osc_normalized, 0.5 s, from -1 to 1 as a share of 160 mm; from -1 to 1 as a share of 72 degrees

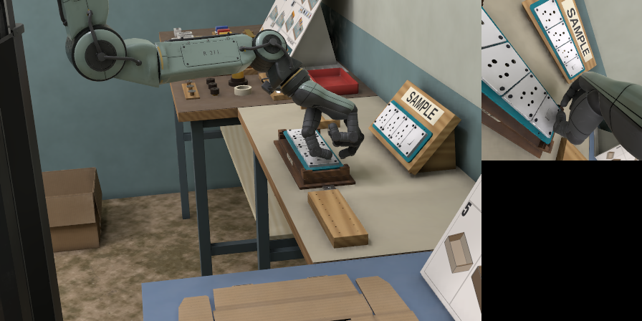R 555 111 45, 10 -43 -90, 97 23 0, 4, tips 22 40 129, 24 72 131, 8 53 88, -13 49 78. Base. Camera 528 -1388 619, -10 93 -36, 99 9 -4

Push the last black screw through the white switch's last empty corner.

[-0.024, -0.007, 0.051, 0.000, 0.000, 0.000, 0.92, 0.000, 0.000, 0.000, 0.000, 0.000, 0.000, 0.000, -0.001, 0.010, 0.000, 0.000, 0.000, 0.000, 0.000, 0.000]
